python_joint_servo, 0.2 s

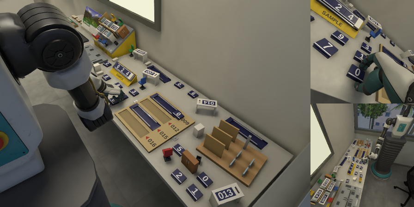R joints 12 11 63 -28 -77 96, 407 -430 14, 0 0 -100, -3 -100 0, 44, tips 15 17 124, 24 76 125, 6 76 125, -10 40 67, -21 39 60. Torso joints 458. Base. Camera -403 -135 754, 60 -42 -68, -58 -81 -1
arm.servo_j([0.204, 0.187, 1.107, -0.482, -1.339, 1.683])
arm.gripper.move(0.044)
arm.move_thumb(0.015, 0.017, 0.124)
arm.move_index(0.024, 0.076, 0.125)
arm.move_middle(0.006, 0.076, 0.125)
arm.move_ring(-0.010, 0.040, 0.067)
arm.move_little(-0.021, 0.039, 0.060)
torso.move(0.458)
base.move(0.000, 0.000, 0.000)

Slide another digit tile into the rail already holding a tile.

arm.servo_j([0.204, 0.186, 1.104, -0.483, -1.337, 1.684])
arm.gripper.move(0.029)
arm.move_thumb(0.015, 0.030, 0.122)
arm.move_index(0.023, 0.070, 0.125)
arm.move_middle(0.006, 0.070, 0.124)
arm.move_ring(-0.010, 0.040, 0.065)
arm.move_little(-0.021, 0.039, 0.058)
